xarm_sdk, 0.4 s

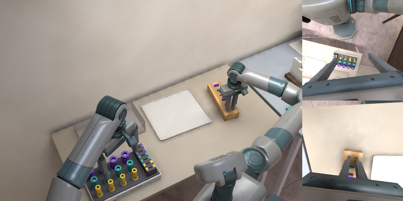R 384 -641 61, 0 0 -100, 55 84 0, 19. L 369 132 488, 0 0 -100, 0 100 0, 128. Base. Camera -198 573 1550, 46 -49 -74, -76 -65 -4
right.set_servo_cartesian([383.9, -641.4, 61.2, 179.9, -0.1, 146.8])
right.set_gripper_position(124)
left.set_servo_cartesian([369.2, 132.0, 488.4, -180.0, 0.1, -179.9])
left.set_gripper_position(850)
base.move(0.0, 0.0, 0.0)

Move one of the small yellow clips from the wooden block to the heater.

right.set_servo_cartesian([384.6, -639.3, 112.9, 179.9, -0.2, 147.3])
right.set_gripper_position(0)
left.set_servo_cartesian([369.1, 131.9, 488.4, -179.9, 0.1, -179.9])
base.move(-0.1, 0.0, 0.0)
